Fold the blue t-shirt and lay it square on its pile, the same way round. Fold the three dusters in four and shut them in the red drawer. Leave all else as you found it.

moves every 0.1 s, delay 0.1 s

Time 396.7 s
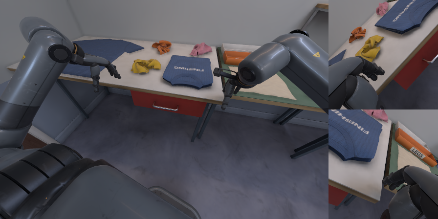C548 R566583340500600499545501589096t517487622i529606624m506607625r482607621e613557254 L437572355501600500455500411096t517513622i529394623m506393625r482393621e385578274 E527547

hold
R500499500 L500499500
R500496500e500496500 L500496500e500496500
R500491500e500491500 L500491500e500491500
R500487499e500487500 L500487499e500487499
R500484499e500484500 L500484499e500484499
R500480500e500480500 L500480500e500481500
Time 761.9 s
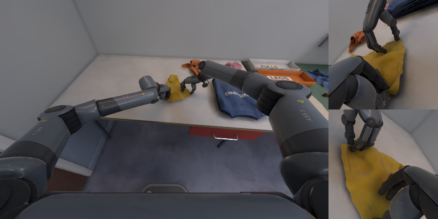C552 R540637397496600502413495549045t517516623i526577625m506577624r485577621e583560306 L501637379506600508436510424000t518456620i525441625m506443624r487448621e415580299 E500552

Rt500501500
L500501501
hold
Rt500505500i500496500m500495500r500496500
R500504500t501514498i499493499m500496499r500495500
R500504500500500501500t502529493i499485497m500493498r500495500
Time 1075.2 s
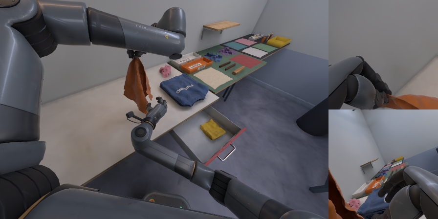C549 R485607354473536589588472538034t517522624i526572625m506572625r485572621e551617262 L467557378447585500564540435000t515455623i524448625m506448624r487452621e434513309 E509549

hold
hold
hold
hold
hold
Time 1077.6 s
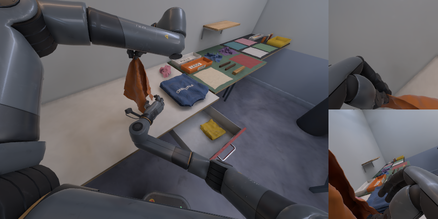C549 R480612363474536590589472537034t517522624i526572625m506572625r485572621e549612270 L467557378447585500564540435000t515455623i524448625m506448624r487452621e434513309 E509549

R493507520e494484518
R495507519e494485516
R497504512e497491510
hold
hold
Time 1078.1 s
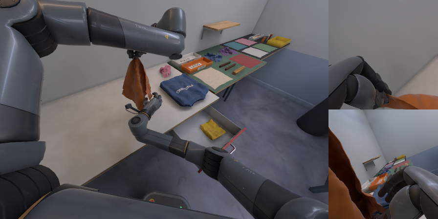C549 R478615372474536590589472537034t517522624i526572625m506572625r485572621e545605278 L467557378447585500564540435000t515455623i524448625m506448624r487452621e434513309 E509549

hold
R500500500
hold
hold
hold
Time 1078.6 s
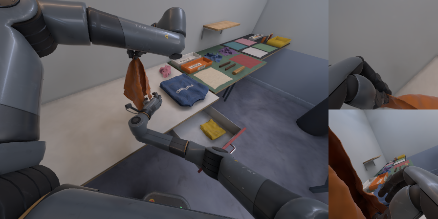C549 R478615372473536589588472537034t517522624i526572625m506572625r485572621e545605279 L467557378447585500564540435000t515455623i524448625m506448624r487452621e434513309 E509549

hold
hold
hold
hold
hold
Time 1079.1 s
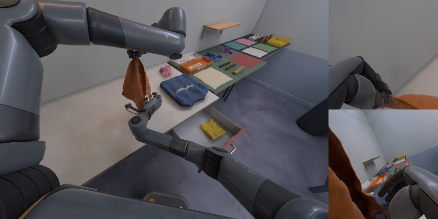C549 R477615372473536589588472537034t517522624i526572625m506572625r485572621e545605279 L467557378447585500564540435000t515455623i524448625m506448624r487452621e434513309 E509549

hold
hold
hold
hold
hold
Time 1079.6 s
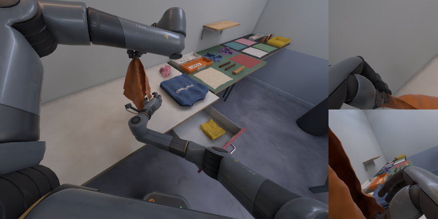C549 R477615372473536589588472537034t517522624i526572625m506572625r485572621e545605279 L467557378447585500564540435000t515455623i524448625m506448624r487452621e434513309 E509549

hold
hold
hold
hold
hold
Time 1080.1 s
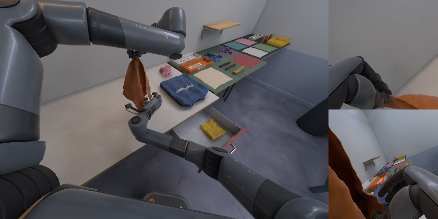C549 R477615372473536589588472537034t517522624i526572625m506572625r485572621e545605279 L467557378447585500564540435000t515455623i524448625m506448624r487452621e434513309 E509549

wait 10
Rt500502500i500498500m500498500r500498500
Rt500505500i500495500m500495500r500495500
hold
Rt500505500i500495500m500495500r500495500
Rt500504500i500495500m500495500r500495500
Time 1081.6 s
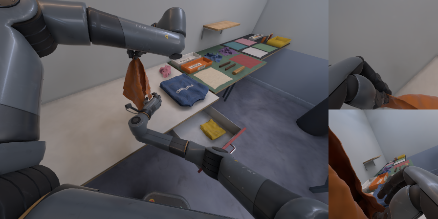C549 R477615372473536589588472537025t517526624i525568625m506567625r486568621e545605279 L467557378447585500564540435000t515455623i524448625m506448624r487452621e434513309 E509549

Rt499504500i500495500m500495500r500495500
Rt499504500i500495500m500495500r500495500
Rt500504500i500495500m500495500r500495500
Rt500504500i499495500m500495500r500495500
Rt500505500i499495500m500495500r500495500
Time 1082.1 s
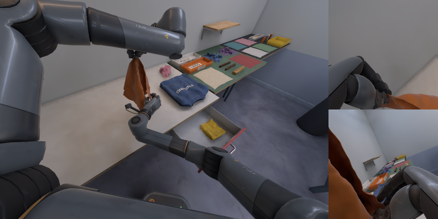C549 R477615372473536589588472537011t517533624i525560625m506559625r486560621e545605279 L467557378447585500564540435000t515455623i524448625m506448624r487452621e434513309 E509549

Rt500505500i499494500m500495500r500495500
Rt500505500i499494500m500495500r500495500
Rt500505500i499494500m500495500r500495500
Rt500505500i499493499m500494500r500495500
Rt500507499m500494499r500495500
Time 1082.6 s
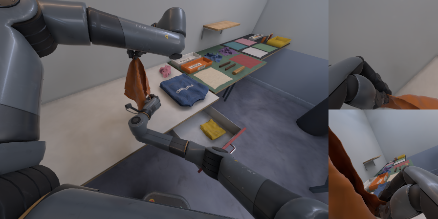C549 R477615372473536589588472537000t517537625i524553626m506553625r487552621e545605279 L467557378447585500564540435000t515455623i524448625m506448624r487452621e434513309 E509549

Rt501515495i499490496m500495497
Rt504531488i499483493m500490495
Rt506543478i498476488m500486492
Rt507544476i498475487
Rt507543477
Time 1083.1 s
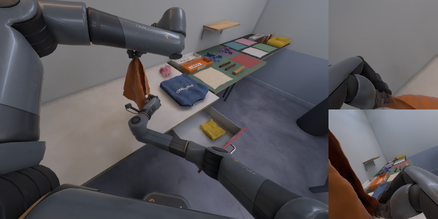C549 R477615372473536589588472537000t516537625i524551625m506552626r487548621e545605279 L467557378447585500564540435000t515455623i524448625m506448624r487452621e434513309 E509549

hold
hold
hold
hold
hold
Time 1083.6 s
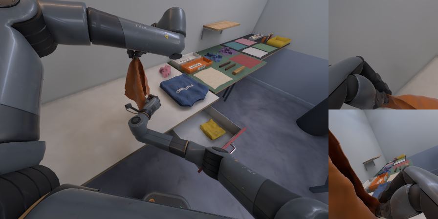C549 R478615372473536589588472537000t516537625i524551625m506552626r487548621e545605279 L467557378447585500564540435000t515455623i524448625m506448624r487452621e434513309 E509549

hold
hold
hold
hold
hold
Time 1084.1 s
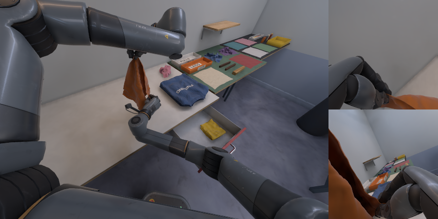C549 R477615372473536589588472537000t516537625i524551625m506552626r487548621e545605279 L467557378447585500564540435000t515455623i524448625m506448624r487452621e434513309 E509549

hold
hold
hold
hold
hold
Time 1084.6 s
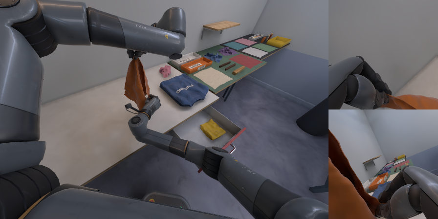C549 R477615372473536589588472537000t516537625i524551625m506552626r487548621e545605279 L467557378447585500564540435000t515455623i524448625m506448624r487452621e434513309 E509549

hold
hold
hold
hold
hold
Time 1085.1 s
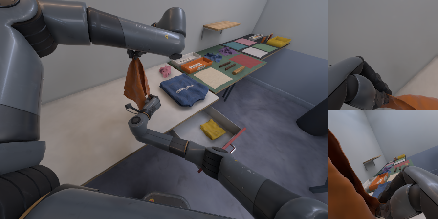C549 R477615372473536589588472537000t516537625i524551625m506552626r487548621e545605279 L467557378447585500564540435000t515455623i524448625m506448624r487452621e434513309 E509549

R506497495497498499500 L499499499500505499500e494491494
R512494491495496497500 L498499498501511497500
R515492489494495496500 L498499497502514496500
R514491489494495497500 L498499497501514497500
R513491489494495497500 L497499498501514497500
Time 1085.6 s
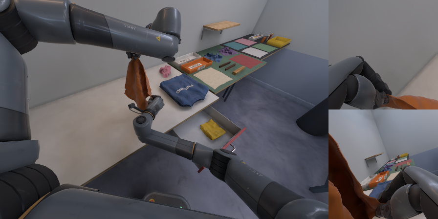C549 R482613369470544585585472545000t516537625i524551625m506552626r487548621e552607278 L466557378451587509555539426000t515455623i524449625m506448624r487452621e428510306 E509549

R512491489493495496500 L497500499501514496500e476497487
R512490489493495496500 L497500499501514496500
R511490488494496496500 L497499498501514497500
R511490488494496496500 L497499498501514496500
R510489488494495495500e517498499 L496500499500515495500
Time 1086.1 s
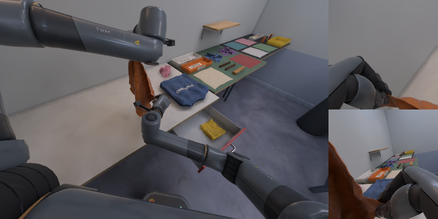C549 R489607361466557575578472557000t516538625i524551625m506552626r487548621e565608275 L465556378462589523534537413000t514455623i524449625m506448624r487452621e413510298 E509549

R510488487494494495500e517497500 L496500499500515495500
R510487487495495495500e514497499 L497500499500515495500
R510487487495495495500e512497499 L497500499500516495500
R509487487494495495500 L496500499500516496500
R508486487494495495500 L496500499500515496500
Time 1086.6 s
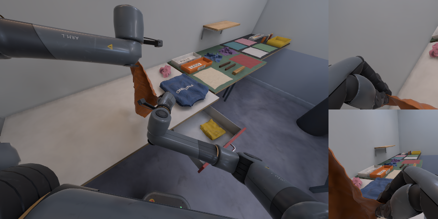C549 R494601354465568565569472567000t515538625i524551625m506552626r487548621e572607274 L464557377478592532510535407000t514455623i524449625m506448624r487452621e399514289 E509549

R508485488494495495500 L496500500499515495500
R507484488494495494500 L497501500498516495500
R507483489495496494500 L497501500498516496500
R506482489495496494500 L496501500498515496500
R506481489495496494500e503491509 L496503500497515496500
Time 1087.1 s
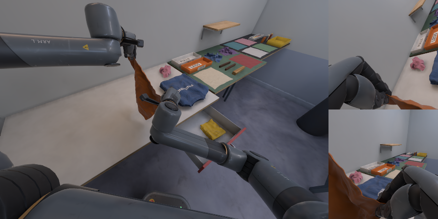C549 R498594348467576555560472575000t515538625i524551625m506552626r487548621e575605275 L463557377493594534488533406000t514455623i524449625m506448625r487452621e392517282 E509549

R506482489496496493500 L497503500497516496500
R506482490496496493500 L497503500497516496500
R505483491495496494500 L497503500497515496500
R504484491495496494500 L497504500497515496500
R503486492495497493500 L497507500497515496500
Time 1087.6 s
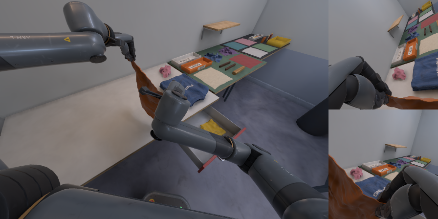C549 R501584342473584546551472581000t515538625i524551625m506552626r487548621e575601280 L461559377509596528464529411000t514455623i524449625m506448625r487452621e387520275 E509549

R502487493496498492500 L498510500496515496500
R501488494497499492500e485498506 L498513500496515497500e501497501
R500490494497499492500e471512497 L498515500497515497500
R497492495497498493500e443533478 L498517500497515497500
R500496496496499492500e423540462 L498519500496515497500
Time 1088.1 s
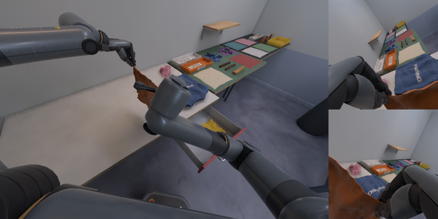C549 R502578338484590540543470585000t515538625i524551625m506552626r487548621e568600283 L460566377522596519443528422000t514455623i524449625m506448625r487452621e386521274 E509549

R503501497496502492500e446522472 L498520499496515496500
R501504498497502493500 L498523499497513496500
R500507500498502494500 L500525501497512497500
R500509500498502495500 L501525501497512497500
R500506500e497501498 L500516500498508498500
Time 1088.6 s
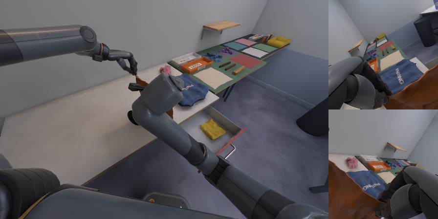C549 R503580337497594534541470586000t515538625i524551625m506552626r487548621e547610273 L459579377531595505427528438000t514455623i524449625m506448625r487452621e388525282 E509549

hold
hold
R500499498500500500500
hold
hold
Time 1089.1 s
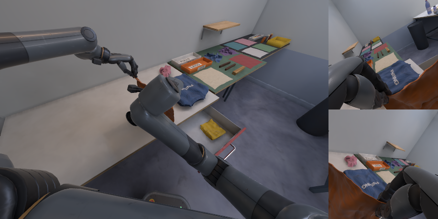C549 R503580337497594534542470586000t515538625i524551625m506552626r487548621e546610273 L459580377532595504426528439000t514455623i524449625m506448625r487452621e389525283 E509549

R500500501
R500500501
hold
hold
hold
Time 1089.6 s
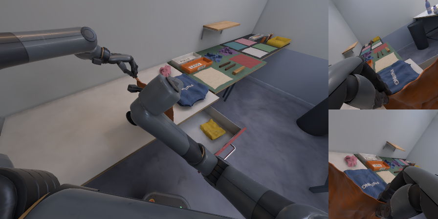C549 R503580337497594534542470586000t515538625i524551625m506552626r487548621e546610272 L459581377532595504426528439000t514455623i524449625m506448625r487452621e389525283 E509549

hold
hold
hold
hold
hold
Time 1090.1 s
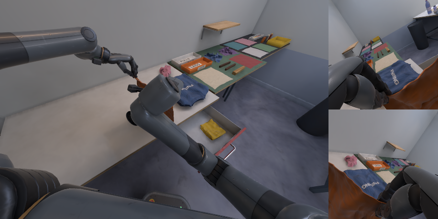C549 R503580337497594534542470586000t515538625i524551625m506552626r487548621e546610272 L459581377532595504426528439000t514455623i524449625m506448625r487452621e389525283 E509549

hold
hold
hold
hold
hold
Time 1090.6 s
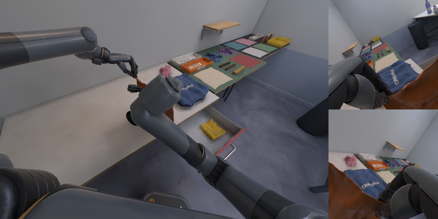C549 R503580337497594534542470586000t515538625i524551625m506552626r487548621e546610272 L459581377532595504426528439000t514455623i524449625m506448625r487452621e389525283 E509549

hold
hold
R496501493501497502500e507501499 L494501494
R491502487503495504500e513503498 L489502489
R489502483504494504500e511505494 L486502485501501499500
R489502483503494504500e507507491 L486502485
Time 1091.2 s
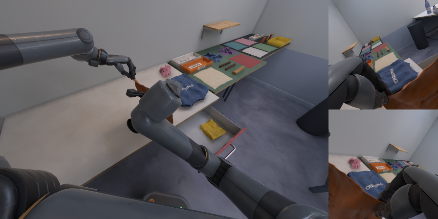C549 R500581334492593536538469587000t515538625i524551625m506552626r487548621e549611272 L456581374532595504426528439000t514455623i524449625m506448625r487452621e387525280 E509549

R489503484503494504500 L486502486
R488504486503494504500 L487503487
R487504485502496503500 L486504486500500499500
R486504483 L485504484
R484504482 L483503483500500500500
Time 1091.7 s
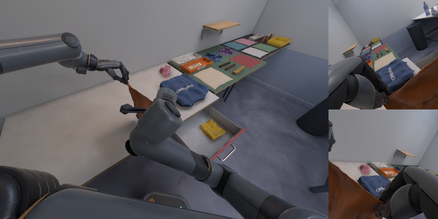C549 R493583325483590540532467589000t515538625i524551625m506552626r487548621e551614267 L448583366533594505426530440000t514455623i524450625m506448625r487452621e383526271 E509549

R483504483e495498504 L484504483
R487505487e499497505 L488505486
R493506492 L493507491
R499508498 L498508498
R503511503 L503510503
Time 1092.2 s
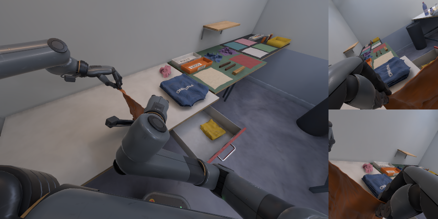C549 R487586318483590540532467589000t515538625i524551625m506552626r487548621e550614267 L442586359533594505426529440000t514455623i524450625m506448625r487452621e380527263 E509549

R507513507 L507512508499500501500
R509514510 L510515510
R512515512e522501498 L512516512
R513516513e523500499 L513516513
R515517516498502499500e517501497 L516517516499500501500
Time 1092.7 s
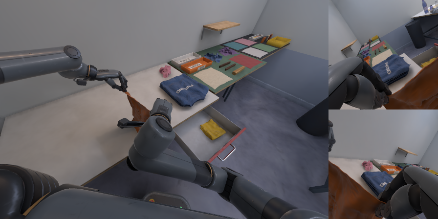C549 R491593323483590539532467589000t515538625i524551625m506552626r487548621e557616264 L446594364532595504426528439000t514455623i524449625m506448625r487452621e382528270 E509549

R517518519496504498500 L518518518
R518517521496504498500 L519518521500500501500e514502529
R519518521496504498500 L519518521500500501500e514505527
R518517519496505498500 L518516519e512510524
R516516516497505498500 L516516516
